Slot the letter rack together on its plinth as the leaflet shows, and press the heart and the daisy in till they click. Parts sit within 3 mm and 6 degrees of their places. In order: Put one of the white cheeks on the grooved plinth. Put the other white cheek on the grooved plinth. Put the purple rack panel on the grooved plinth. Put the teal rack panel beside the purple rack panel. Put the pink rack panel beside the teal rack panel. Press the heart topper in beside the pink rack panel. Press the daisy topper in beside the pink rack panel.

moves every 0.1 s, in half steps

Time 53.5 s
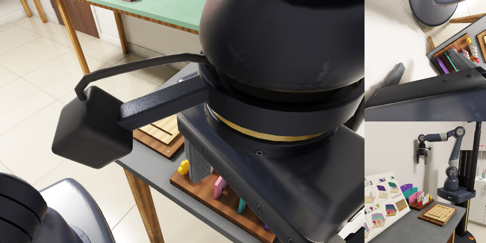C545 R509558272501600500444501583110e427485280

R500500500500500500460
R499504513500498500460
R499508533500496500460
R499514558500494500460
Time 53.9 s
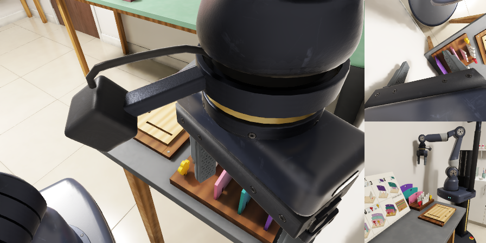C545 R509559276501600500442501582082e426485280

R497522581500492500460
R496526593500490500460
R496528593500488500460
R496530596501488501464
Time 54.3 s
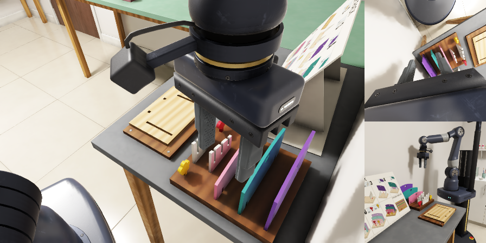C545 R508565297501600499436501577046e428485278

R497532595501490501500
R497536595503490500500
R496540593503490500500
R496542591501490501500
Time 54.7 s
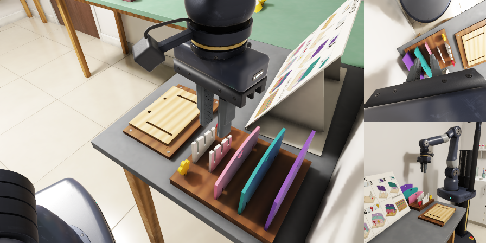C545 R507573317500600500430501572024e436485280

R498544591500488500500
R497550589501488499500
R498554582503490500500
R498560576503490500500
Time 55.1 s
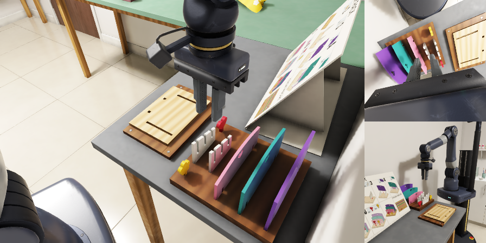C545 R506584336500600499425501566024e447486288

R498570571503488500500
R498574557501488501500
R499576541500490500500
R500564523501494499500
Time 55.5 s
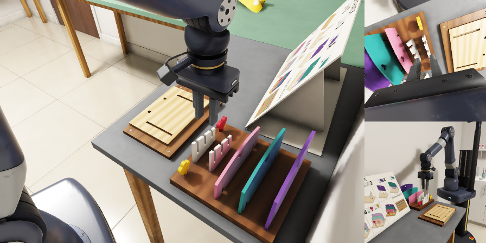C545 R506600347500600499420501559024e457490300

R499546510
R499524501
hold
hold
hold
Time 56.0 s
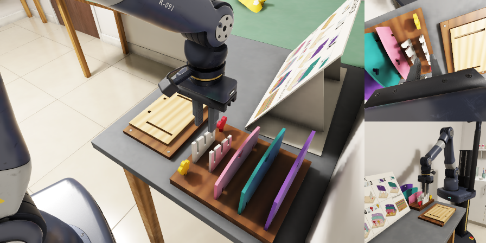C545 R506605348500600500419500559024e460491303

hold
hold
R500498497
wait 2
R500502497
R497520500
R496540501
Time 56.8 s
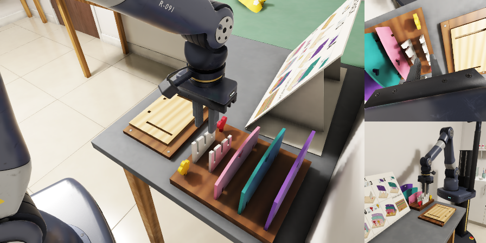C545 R505606348500600500419500559024e461492304

R497554500
R499558499503500500500
R499548499
R499532499
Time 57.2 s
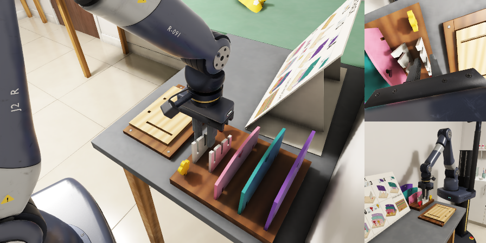C545 R505618348500600501419500559024e466495309

R499516499
hold
hold
R501498499
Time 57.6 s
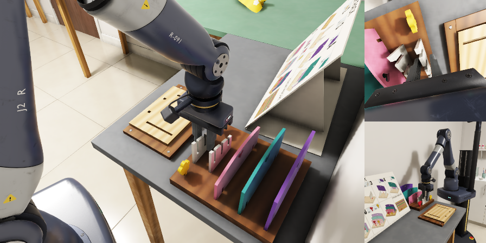C545 R505620348500600501419500559024e467496310

R501498499500500500476
hold
hold
hold
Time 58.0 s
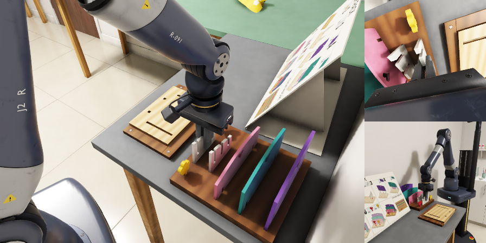C545 R505620348500600501419500559006e467496310

hold
hold
R499496499
R500482500
R499466501500496500500
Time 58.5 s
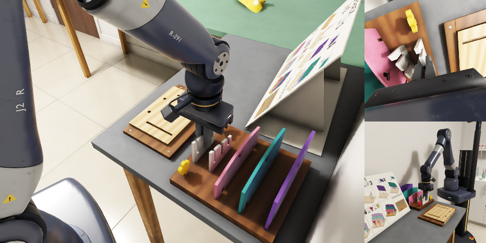C545 R505619349500600501419500559006e466496309

R490462504499484501500
R483468512500472503500
R478478523500468503500
R476484530499466504500
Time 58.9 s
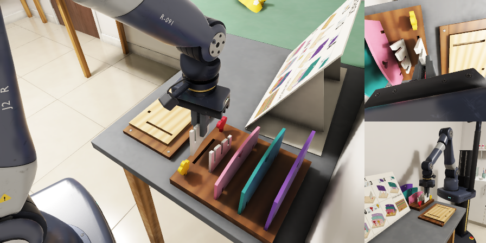C545 R502612351499600501410499544006e462493308

R479490536499464504500
R484494537499464504500
R485496538500466503500
R486498540501466504500
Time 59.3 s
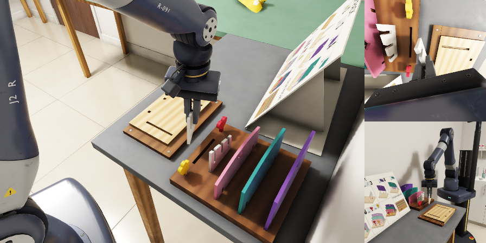C545 R498610360496600499402497518006e461495312

R489500540501466504500
R492500540499466504500
R493500541500466503500
R496500541501466504500
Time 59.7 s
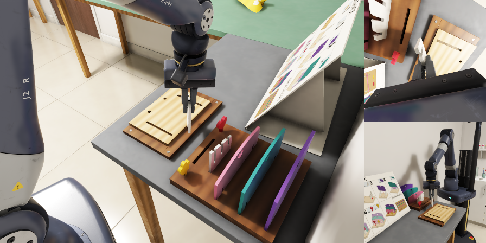C545 R496610368494600497400494495006e462498318

R498500540501464504500
R499500541500464503500
R499500541500464503500
R501502542499464504500
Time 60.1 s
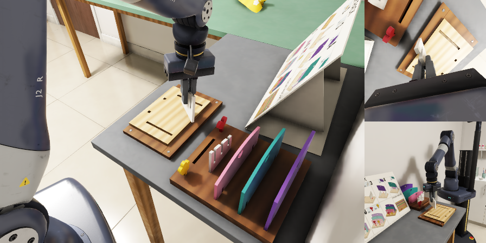C545 R495611378493600495406491466006e464502324

R502504541499466504500
R503504540500466503500
R503504540501464504500
R503504540501466504500
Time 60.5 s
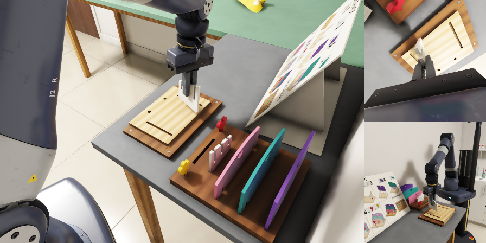C545 R496611387492599492417489445006e466507331

R506506540500466503500
R506508537500466503500
R505512532500468503500
R505512524500474503500
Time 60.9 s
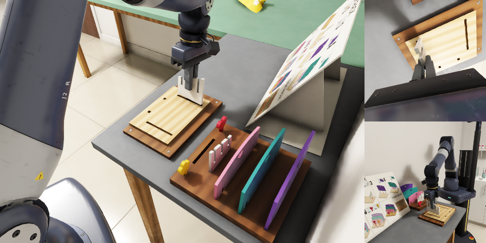C545 R497614396492599489437486424006e467514338

R503508511501486501500
hold
hold
hold
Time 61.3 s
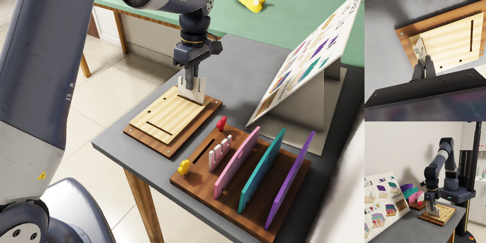C545 R497615398492599489442486420006e468516340

hold
hold
R499502496
R494506494
R493506496
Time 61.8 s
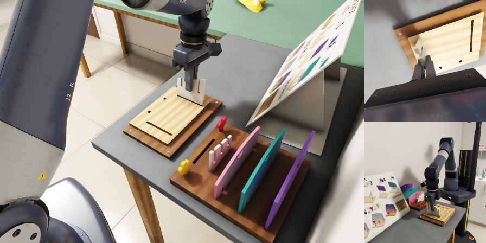C545 R497616398492599489442486420006e468516340

R494504497501500499500
R499504499
R501502499
R503502500
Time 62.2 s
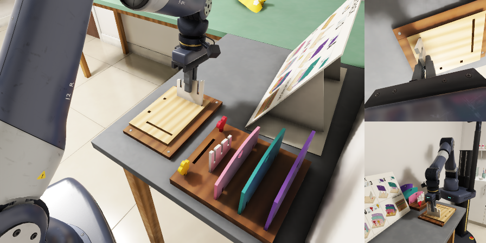C545 R496617398492599489442487420006e468516340

hold
R503500500
R501502499504500496500
R499504496510500493500
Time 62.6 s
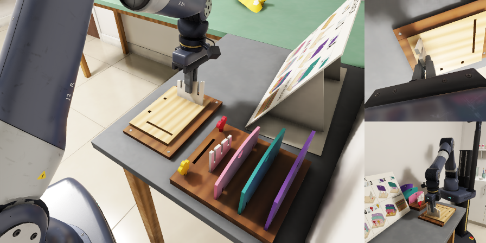C545 R497618398494599491441489420006e468516340

R497504494513500490500
R496504493513500490500
R496504493511500491500
R497502494507500496500
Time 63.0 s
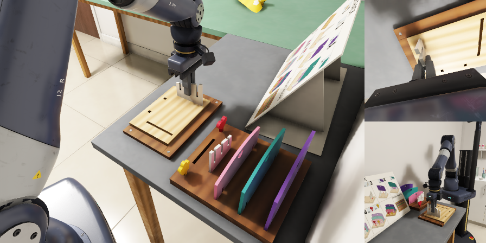C545 R496619397500600501441501419006e465511336

hold
hold
R497502497500500500511
hold
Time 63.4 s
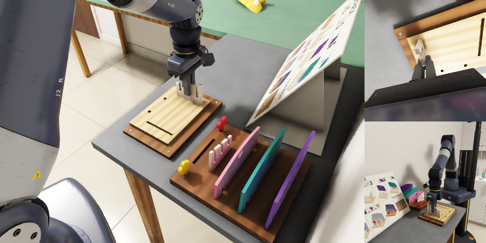C545 R496619397501600501441501419011e465511336

hold
hold
R501494499
R501476499
